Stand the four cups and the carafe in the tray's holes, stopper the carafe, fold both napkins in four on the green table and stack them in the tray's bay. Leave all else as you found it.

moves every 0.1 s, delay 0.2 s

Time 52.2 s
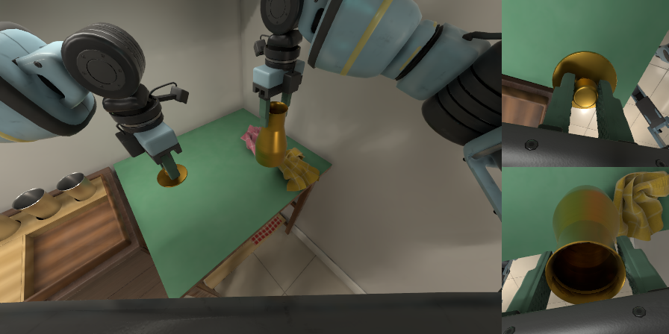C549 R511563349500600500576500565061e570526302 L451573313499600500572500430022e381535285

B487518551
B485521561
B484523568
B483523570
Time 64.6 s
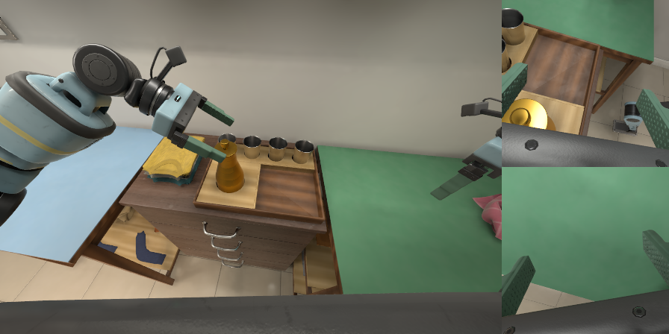C549 R609579307500600500590500544109e641542238 L484559324582557494493500400110e383560285

B481472470
B478469466
B476467464
B476466463
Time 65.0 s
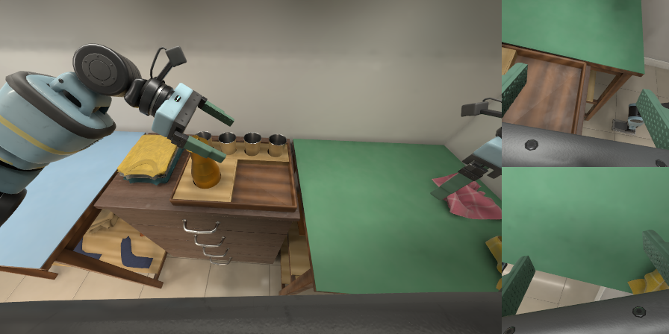C549 R609579307500600500590500544109e641542238 L484559324582557494493500400110e383560285

B476466463
L500500501 B476467463
B477468465
B479471468
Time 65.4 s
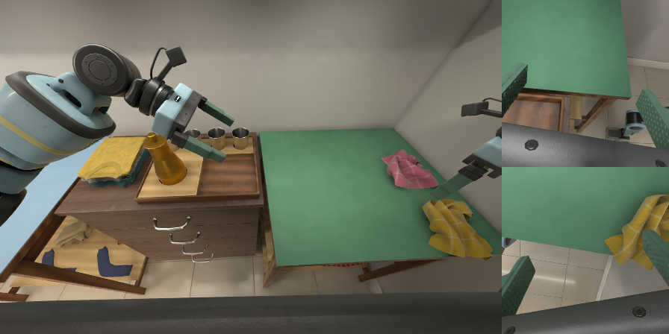C549 R609579307500600500590500544109e640542239 L484559324582557494493500400110e383560285

B482474472
B485479476
B489484481
B493489487
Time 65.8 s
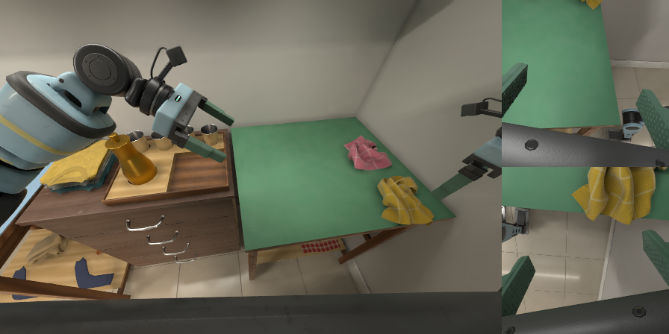C549 R609579307499600500590500544109e640542239 L484559324582558494493500400110e382560286

B496494494
hold
hold
hold
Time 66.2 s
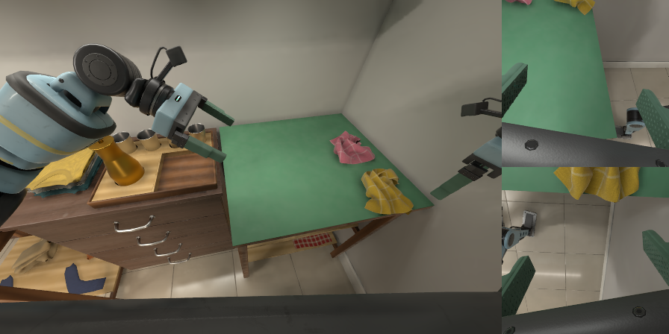C549 R609579307500600500590500544109e640542239 L484559324582557494493500400110e383560285

hold
hold
R494514504500503500490
R487528508500506500474
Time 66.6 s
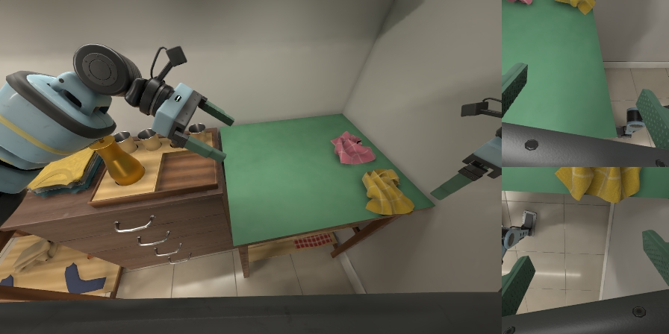C549 R609579307500600500590500544109e640542239 L484559324582557494493500400110e383560285

R483539511500509500500
R481544513500511500478
R479547514500511500500
R479547514500510500485
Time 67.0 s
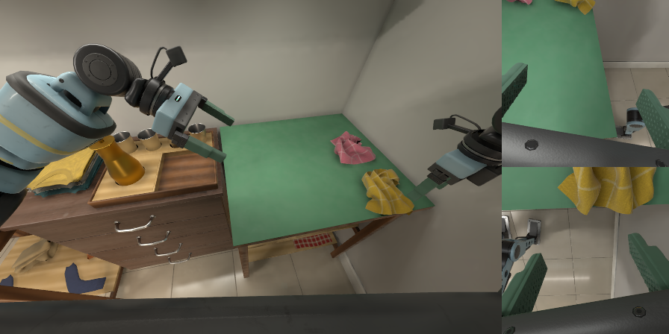C549 R602595312500600500595500532068e639544244 L484559324582557494493500400110e383560285

R481545512500509500500
R484540511501508500497e492509519
R490532507501506499500
R495523504
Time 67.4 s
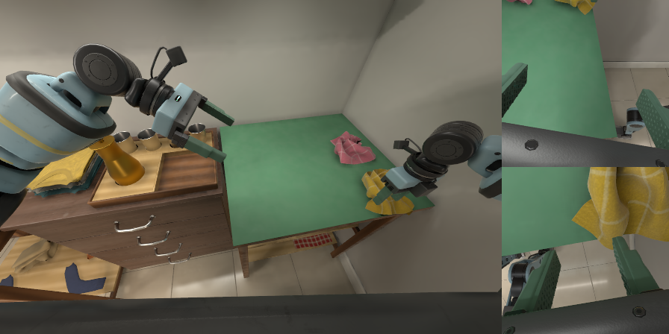C549 R594614317500600500598500518051e636549254 L484559324582557494493500400110e383560285

R497520501500502500500
R498519501
R500519500500500499500
R501516500
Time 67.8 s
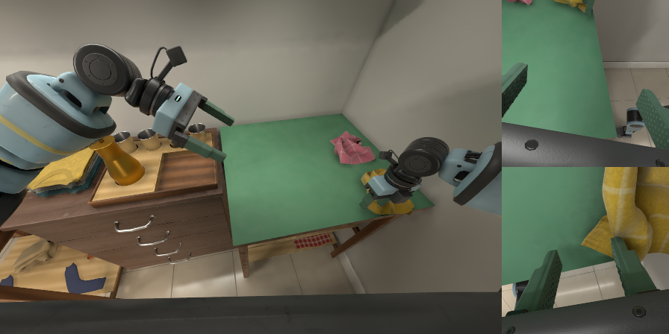C549 R592624319501600500599499514051e634552257 L484559324582557494493500400110e383560285

R500510500
hold
hold
R500505500500500501500
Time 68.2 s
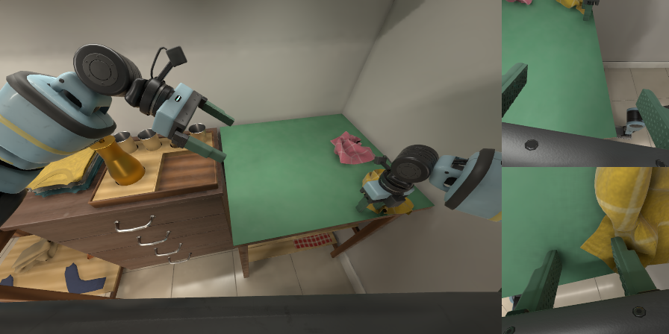C549 R592628319502600500599498514051e634554258 L484559324582557494493500400110e383561286

hold
hold
R503504500499499501487
R506504500499500500474
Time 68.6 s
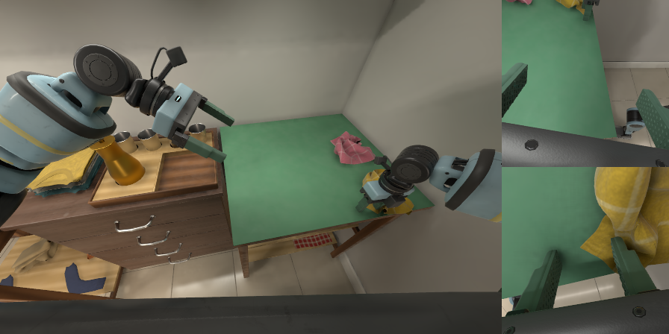C549 R592628319502600501599497514051e634554258 L484559324582557494493500400110e383561286

R506504501
R505504500500499501483
R506504500500499500500
R506504500499500499493
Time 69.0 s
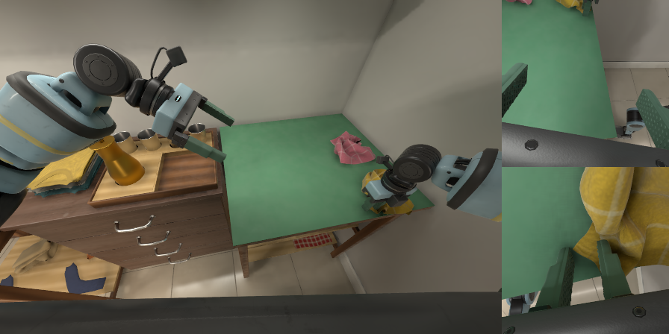C549 R595628320504600501599496514013e634553257 L484559324582557494493500400110e383561286

R508504500499500499494
R508504500500500500495
hold
R504505500499500500500
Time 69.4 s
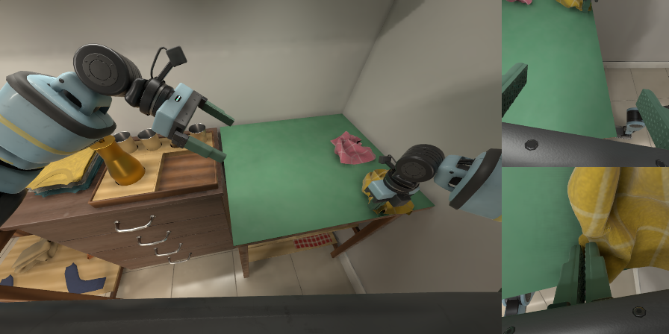C549 R598627320505600501599495514000e635553256 L484559324582557494493500400110e383561286

hold
hold
hold
R503505499500500499520
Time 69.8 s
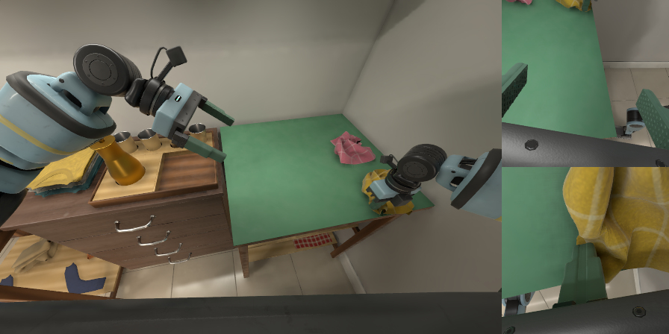C549 R598627320504600501599496515000e635553256 L484559324582557494493500400110e383561286

hold
R501505499499500500500
hold
R498495498499500500506
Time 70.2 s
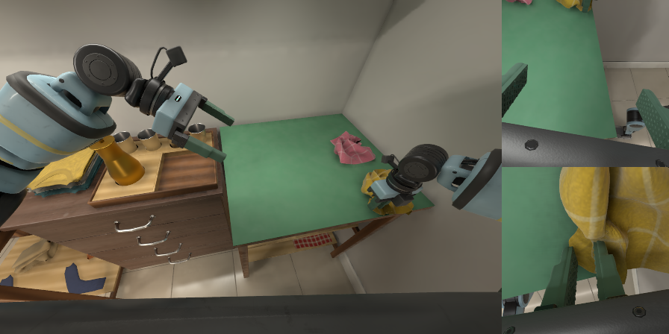C549 R599627320505600501599495514019e634553256 L484559324582557494493500400110e383561286

R499477496
R502460489500500501540
R504453475500500503540
R504458469500500503540
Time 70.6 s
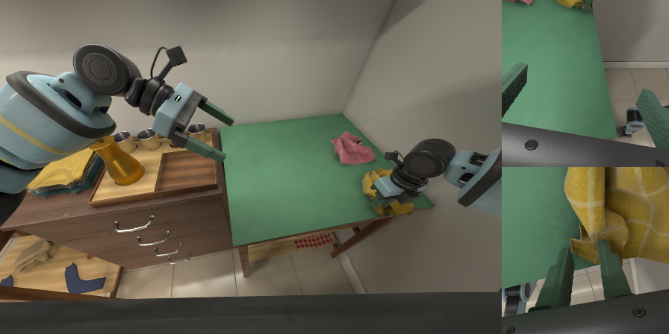C549 R599618317504600500599496514039e636550252 L484559324582557494493500400110e383560285

R504469473499500503536
R502481483
R501492493
hold
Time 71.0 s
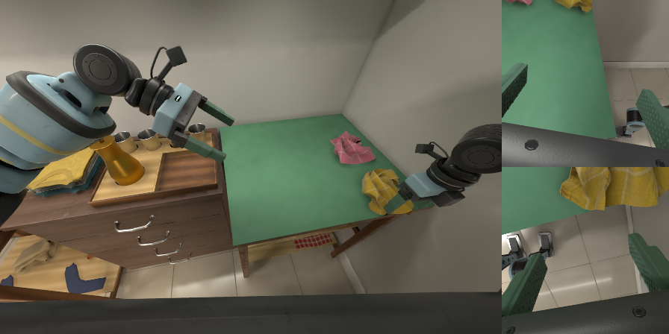C549 R600604306500600500599500514090e640546240 L484559324582557494493500400110e383560285

hold
hold
hold
hold
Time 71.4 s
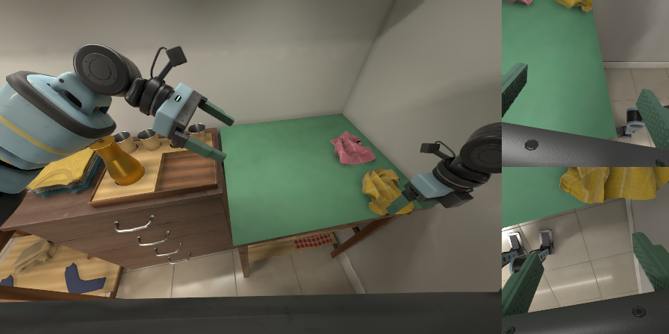C549 R600604306500600500599500514090e640546240 L484559324582557494493500400110e383560285

R494511510500500500485
R487521520500501500467e494504524
R483528526500502500500e490506532
R484529527500503500483
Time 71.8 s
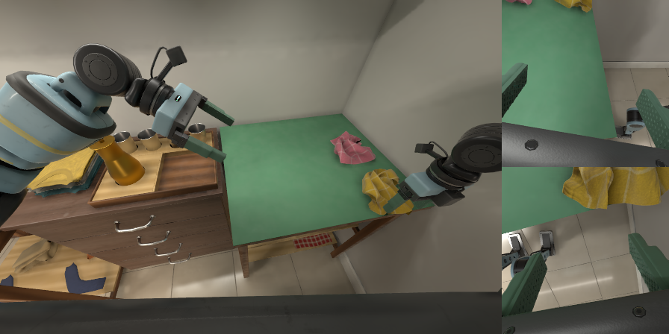C549 R597608310500600500599500514068e639547246 L484559324582557494493500400110e383560286

R488527520
R493522511
R497520505501500499500
R499519503
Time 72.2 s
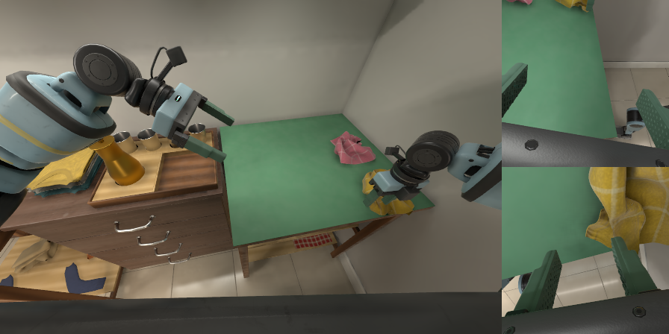C549 R592620319500600499599500511051e634551256 L484559324582557494493500400110e383560285

R499518501501500499500
R500516500500500499500
R500510500
R500504500
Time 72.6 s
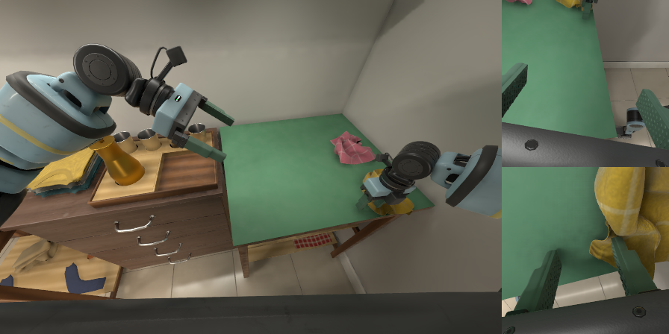C549 R592628320502600500599498511051e633554258 L484559324582557494493500400110e383560285

hold
hold
R503503500500500500486
R506503500500500500474
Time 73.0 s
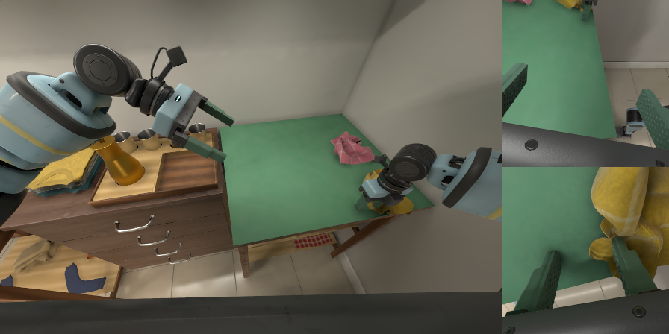C549 R592628320502600500599498511051e633554259 L484559324582557494493500400110e383561286

R509502500
R507502500499500500479
R507503500499500498500
R505503500500500498494
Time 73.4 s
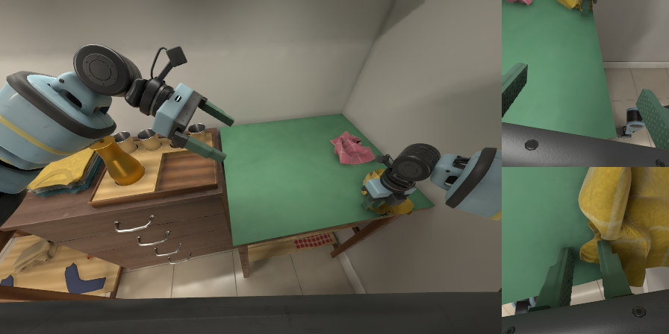C549 R595628320504600501599496510013e634554257 L484559324582557494493500400110e383561285

R508503500500500499494
R507503500
R506503500499500500495
hold
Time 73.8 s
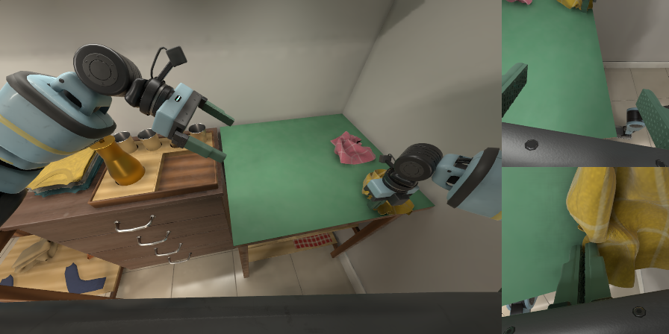C549 R597628321505600501599495511003e634553257 L484559324582557494493500400110e383561286

hold
hold
R502500500 L490512501
R501497500 L479525502
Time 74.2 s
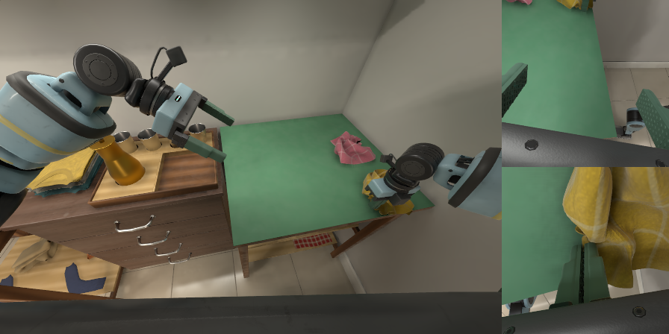C549 R598628321505600500599495511001e634553257 L484559324582557494493500400110e383561286

R498490500 L469534502
R494483500 L465538502
R491478500 L464539501
R489474501e500489503 L466537502
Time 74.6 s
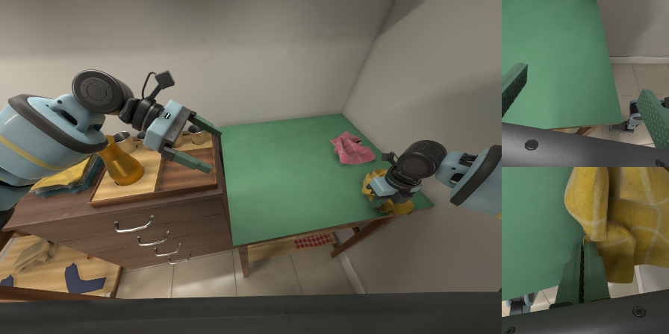C549 R597623320505600500599495511001e634552257 L472572325582557494493500400110e375567276

R487468501 L472531502e488506482
R483463501500499500500 L481522501e492502488
R479458501500498500500 L490511500
R477455500500498500500 L497504500
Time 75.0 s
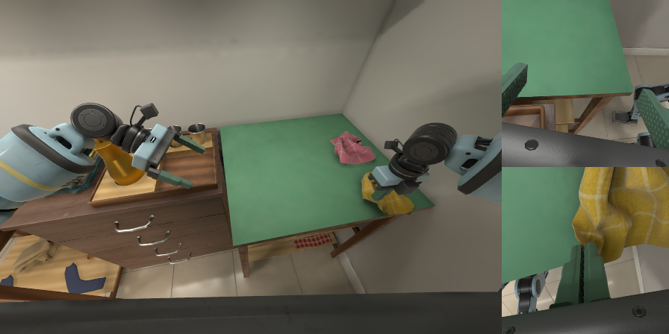C549 R591610321505600501599495511001e634548259 L459585326582557494493500400110e370571268

R473452501500496500500 L500499501500501500500
R469452501499494500500
R466453501499492501500
R464455502499489501500
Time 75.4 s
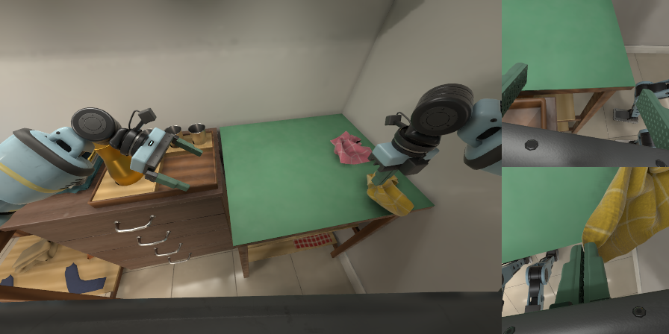C549 R579589321505600501598494517001e630542266 L459586326582557494492500400110e369571268

R462457502499486500500
R459459501499484500500e475476527
R457461501499481501500e473469523 Le500501500
R455463501499479501500e470465521
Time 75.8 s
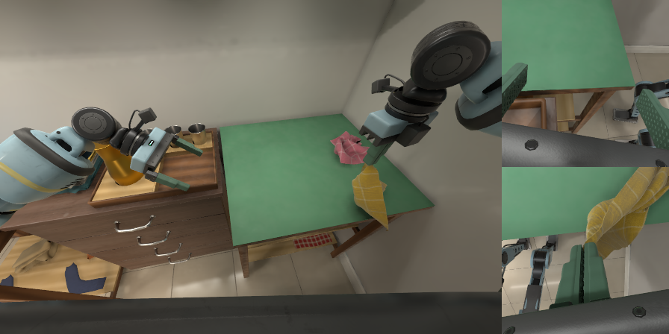C549 R562570321505600501593495537001e620534277 L459586326582557494492500400110e369571268

R453465502499477501500e467467520
R452465502500475502500e464464516
R451467502500474502500e462467514 L500501500
R450468501499473501500e458468512
